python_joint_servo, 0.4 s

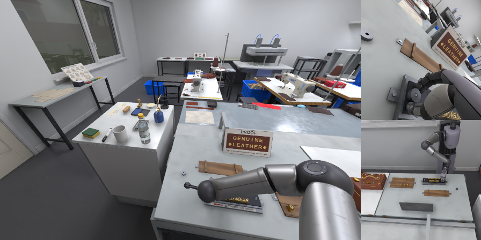R joints 106 39 44 121 47 74 -48, 450 -141 38, 0 0 -100, 82 -58 0, 29, tips 13 19 104, 20 61 105, 5 61 105, -9 34 53. Torso joints 809. Base. Camera 139 -2 671, 82 0 -57, 0 -100 0
arm.servo_j([1.842, 0.676, 0.768, 2.120, 0.819, 1.297, -0.844])
arm.gripper.move(0.029)
arm.move_thumb(0.013, 0.019, 0.104)
arm.move_index(0.020, 0.061, 0.105)
arm.move_middle(0.005, 0.061, 0.105)
arm.move_ring(-0.009, 0.034, 0.053)
torso.move(0.809)
base.move(0.000, 0.000, 0.000)

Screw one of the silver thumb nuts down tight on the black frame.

arm.servo_j([1.867, 0.725, 0.729, 2.159, 0.722, 1.205, -0.961])
arm.gripper.move(0.030)
arm.move_thumb(0.013, 0.018, 0.104)
arm.move_middle(0.005, 0.060, 0.105)
arm.move_ring(-0.009, 0.033, 0.055)
